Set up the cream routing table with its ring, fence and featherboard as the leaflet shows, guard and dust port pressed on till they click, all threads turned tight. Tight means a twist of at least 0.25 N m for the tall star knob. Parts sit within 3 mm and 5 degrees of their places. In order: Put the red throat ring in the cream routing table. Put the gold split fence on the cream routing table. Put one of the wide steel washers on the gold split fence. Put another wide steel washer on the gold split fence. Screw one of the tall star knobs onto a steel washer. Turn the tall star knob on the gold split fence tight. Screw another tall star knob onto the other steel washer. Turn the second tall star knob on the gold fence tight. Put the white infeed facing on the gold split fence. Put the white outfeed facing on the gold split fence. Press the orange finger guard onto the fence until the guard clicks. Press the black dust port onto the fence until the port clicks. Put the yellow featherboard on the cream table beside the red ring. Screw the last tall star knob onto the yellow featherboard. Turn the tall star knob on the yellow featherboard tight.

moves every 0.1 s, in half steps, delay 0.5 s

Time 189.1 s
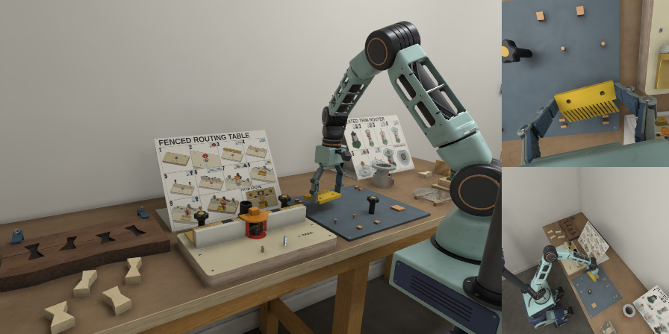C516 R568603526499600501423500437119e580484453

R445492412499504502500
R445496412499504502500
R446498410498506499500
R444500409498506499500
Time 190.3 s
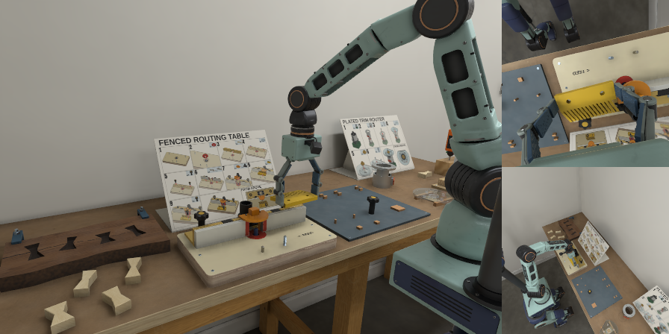C516 R532587471501600502416501446119e588472419

R487552476
R494542491
R498522499
hold
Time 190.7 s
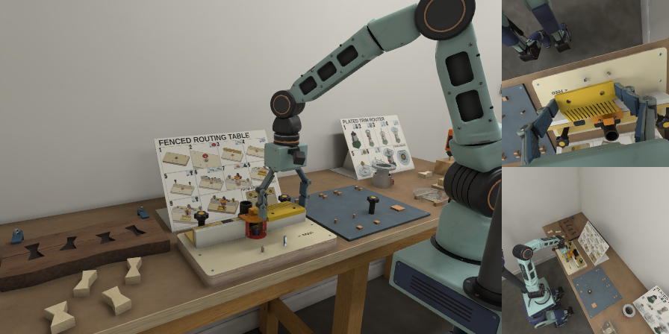C516 R522590455501600501415502448119e585473415

hold
R500502500
R498506499502502501500
R498510499
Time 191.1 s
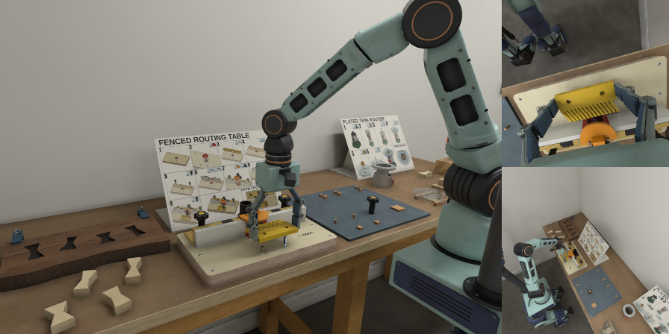C516 R518601448501600501414501449119e577477413

R500512500
R500514500
R500516500
R500518500
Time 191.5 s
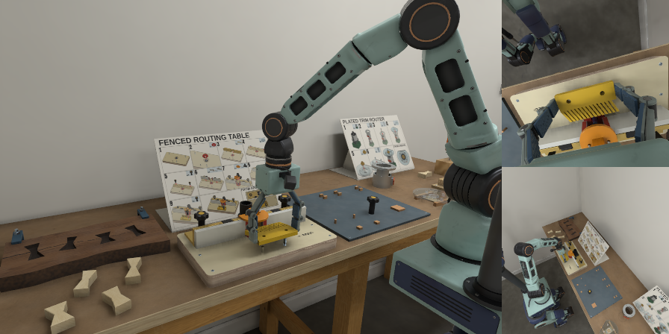C516 R517601448500600501414501449119e577477413

R502518501
R502518501
R502518501
R502512501
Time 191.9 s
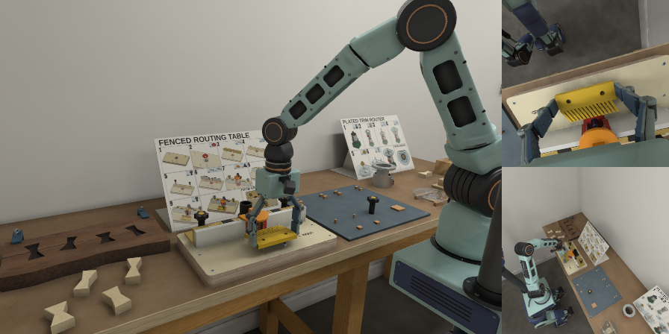C516 R517604448500600502414501450119e576478413

hold
hold
R502502501500500500512
hold
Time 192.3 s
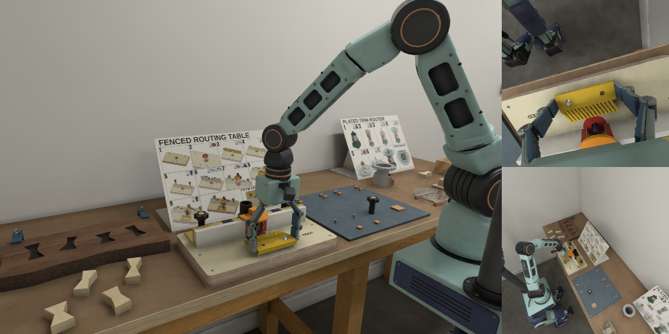C516 R517608448500600502414501450119e573479413

hold
hold
hold
hold
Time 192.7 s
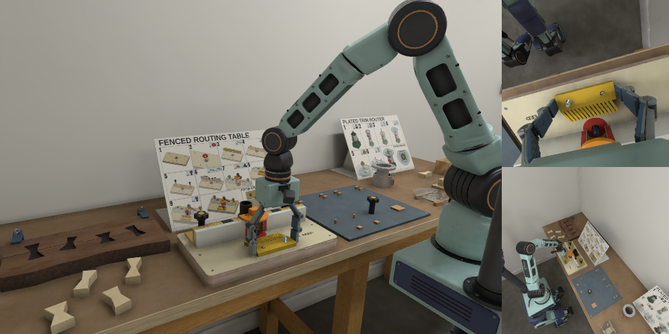C516 R517609448500600502414501450119e573480413

hold
R500482500
R500460500
R500434500
R502420501500498500500
R514422512498492499500
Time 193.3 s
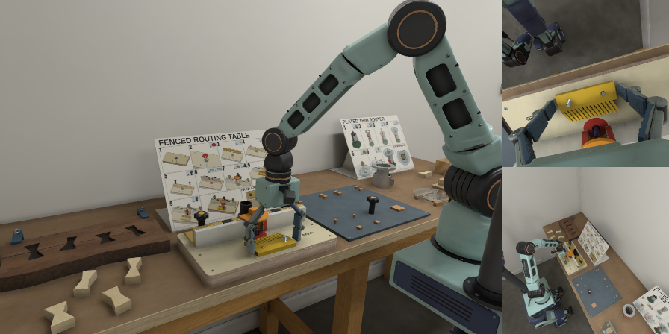C516 R517609448500600502414501450131e572480413

R530438524498484499460
R549460542500476500460
R564478555500468500460
R573490564500464497460
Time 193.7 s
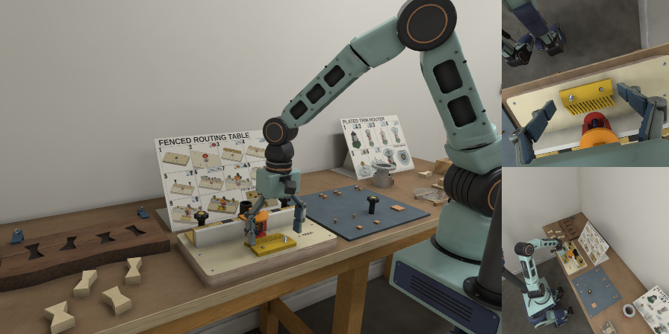C516 R517601448500600502414501450131e578477413

R574498565500462497460
R574502562501462498460
R575500563501462498466
R574498562501462498500
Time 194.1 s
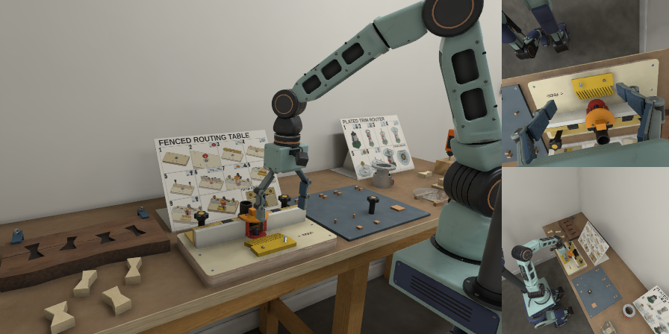C516 R524588453499600501420500440124e590471416

R574500565501462498500
R575502563501462498500
R574500565501462498500e509498509
R573498564501462498500
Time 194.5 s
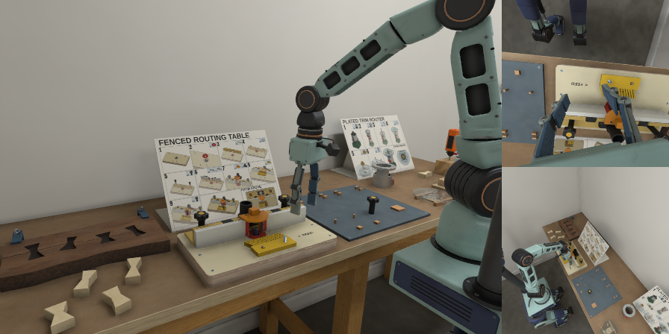C516 R540586467499600501440500420069e599469421

R574500562501462498500
R577500564501462498500
R574500565501462498500
R574500565501460498500
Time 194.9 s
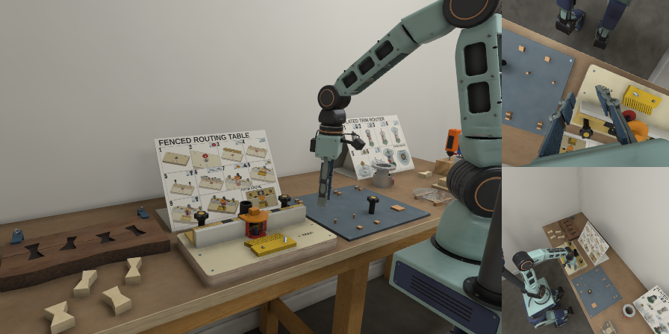C516 R557586480499600500466500406050e605468425

R574500565501460498500
R574500565502462497500
R574500562502462497500
R574502562503462500500e485514538
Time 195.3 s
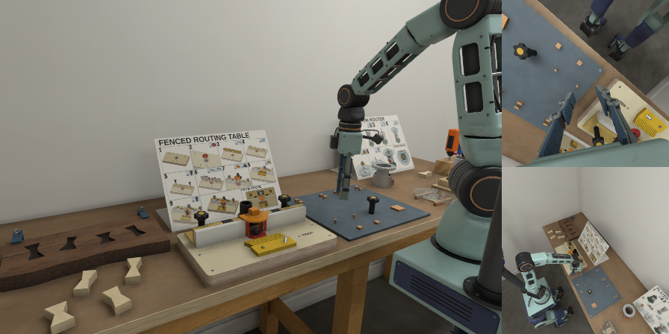C516 R574586494499600500494500400050e606468428

R569504559503464500500
R553512547501472498500
R537522531501482498500
R518530516501490498500
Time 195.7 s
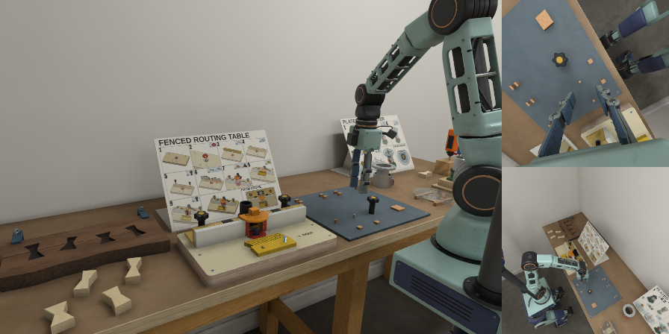C516 R591586507500600499523499403050e603469435

R507534505
R500522500
hold
hold
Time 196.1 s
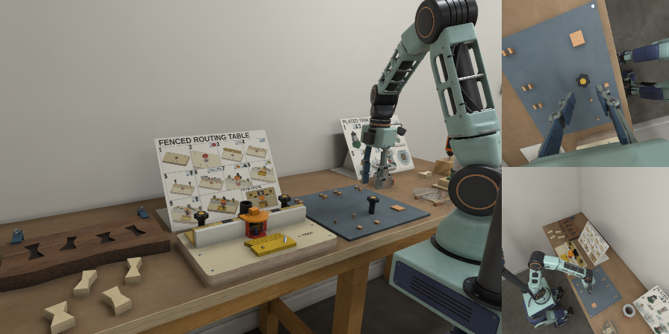C516 R606588520500600499548500412050e601473446

R500500500
R500504500
R501514498
R502528497
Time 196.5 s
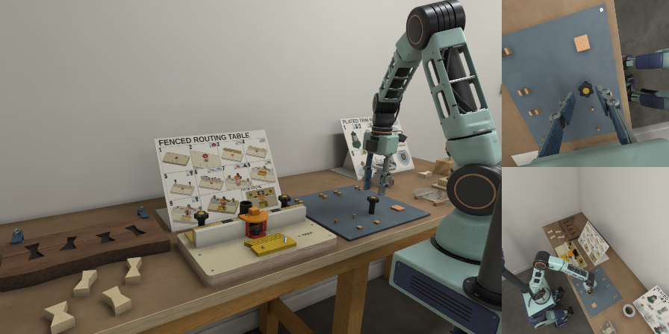C516 R608594521500600499551499414050e599475449

R501534498502502501500
R501532498
R500520500
R500508500
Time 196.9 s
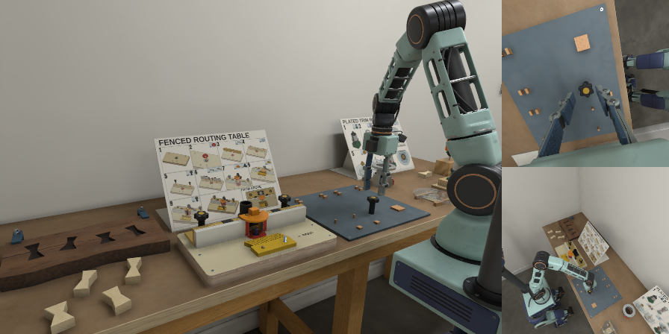C516 R608594521500600500551500414050e599475449

hold
hold
R500500500500500500460
R500500500500500500460
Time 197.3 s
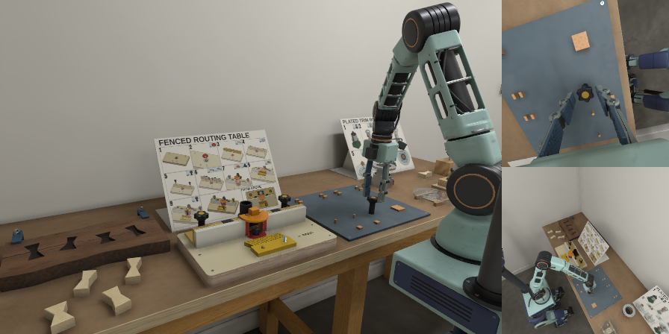C516 R608600520500600500550500413050e598476452

R500500500500500500460
R500500500500500500464
hold
hold
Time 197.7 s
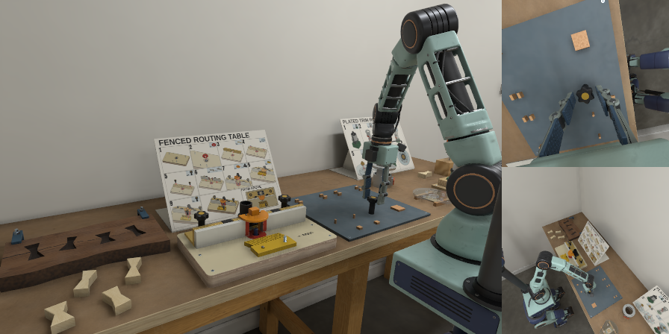C516 R608601520500600501550501414050e598476452

hold
hold
R500482500
R498460499500498500500
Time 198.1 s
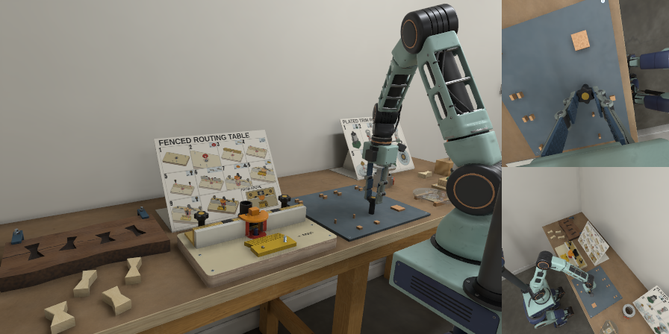C516 R608601520500600501550501414034e598476452

R492434494500494500500
R480420486498488499500
R463424469498478499500
R446440452498466499500
R432464440498458499500
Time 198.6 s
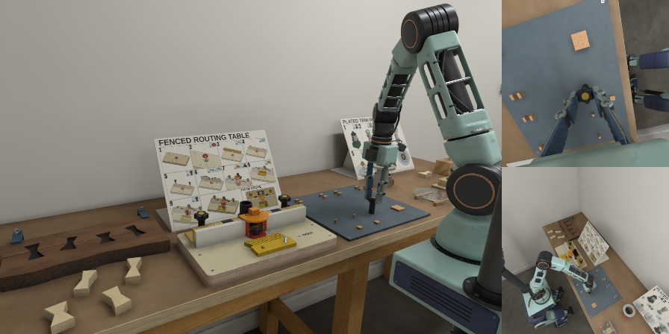C516 R608600520500600501550501414033e598476451

R425482437499454502500
R423494436499454502500
R426498435497454500500
R426500435498452499500
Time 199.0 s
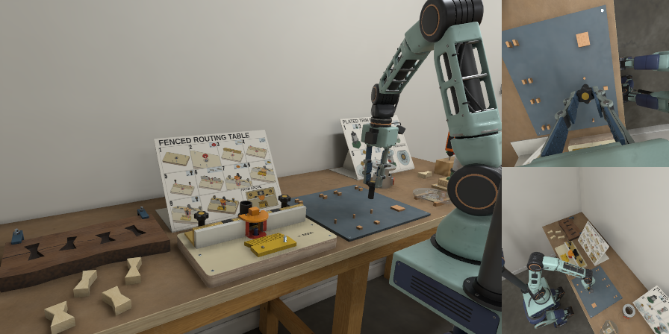C516 R602583516500600501561501421033e606469437

R426500435500452500500
R426500435499454502500
R425500437499454502500
R424500434497452500500
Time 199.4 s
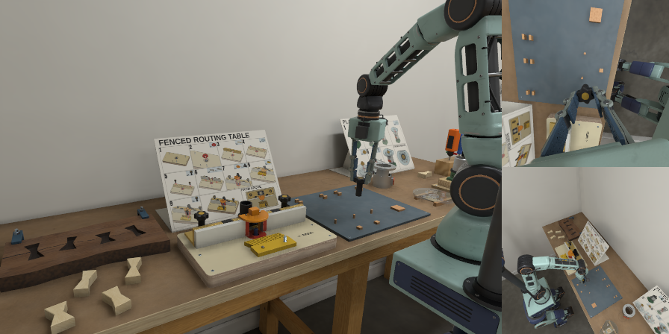C516 R587579504500600501582501443033e611467430

R424500434497452500500
R424500434499452502500
R426500435499454502500
R426500435499454502500
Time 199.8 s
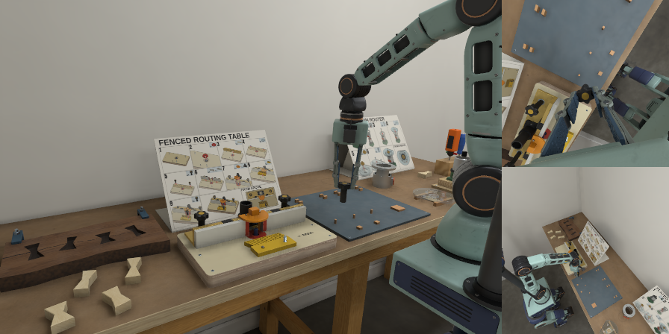C516 R569579489501600501598500480033e612467425

R426502438500454500500
R425502437500452500500e461506492
R426504435499454502500
R432514440499458502500
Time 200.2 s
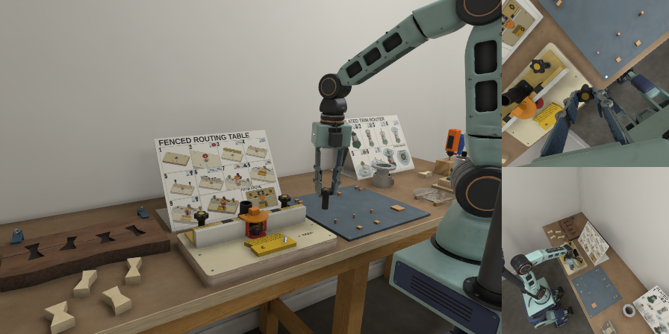C516 R552579475501600501599499516033e609467424

R445526453499464502500
R465534470499478502500
R485534487499492502500
R497520498
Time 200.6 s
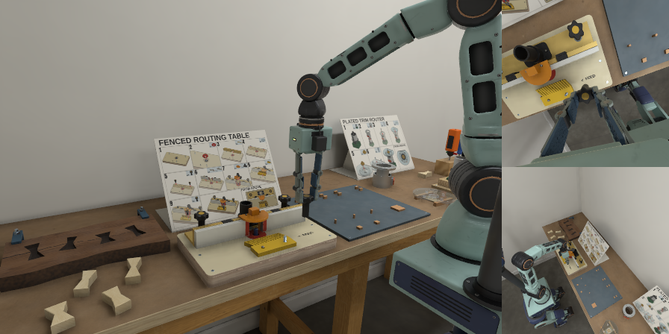C516 R537579463501600501589499546033e603468423

hold
R500500500500500500500
hold
R500500500500498500500
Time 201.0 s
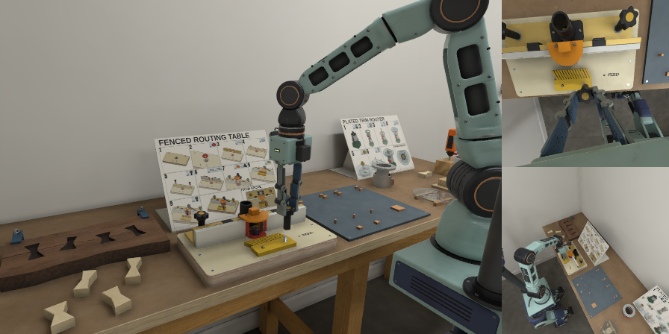C516 R525584453501600501574499567033e594470423

R502500501500494500500
R503500500500490500500
R501500498500480500500
R500502500500474500500
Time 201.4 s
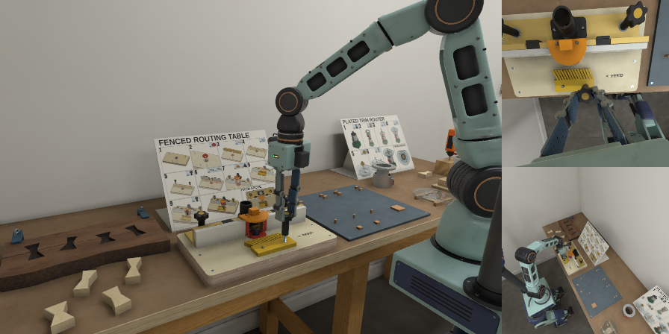C516 R524587453500600500574500568033e593471423

R502502501500474500500
R502502501499476502500
R500502500499482502500
R500504500500488500500
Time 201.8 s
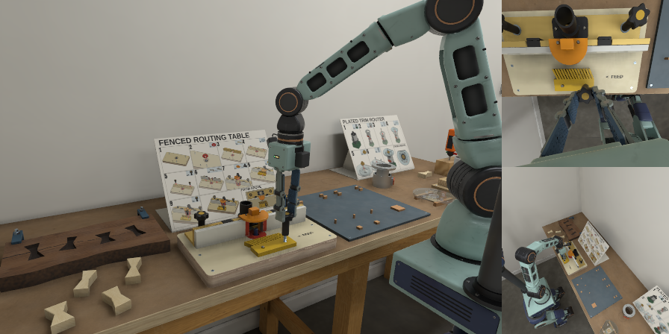C516 R525587453500600500571500571033e593471424

R500510500
R500514500
R500518500
R503518500
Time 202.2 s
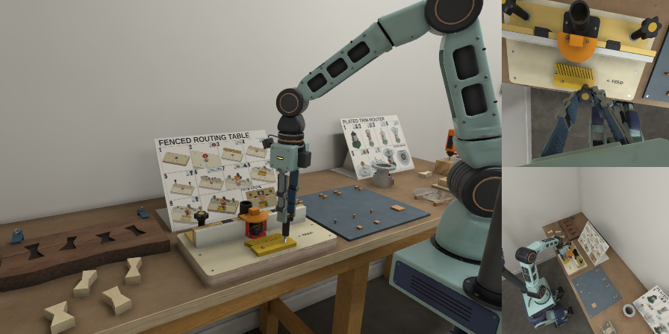C516 R525587453500600500556500583033e593470424

hold
R501508498
hold
hold
